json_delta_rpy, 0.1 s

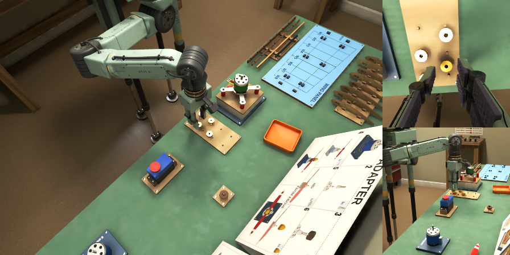R 672 -119 920, 0 0 -100, 14 -99 0, 32. Camera 1095 -364 1648, -47 24 -85, 56 83 -8

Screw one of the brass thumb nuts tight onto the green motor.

{"arm": {"position": {"x": 0.7, "y": -0.7, "z": -9.2}}}
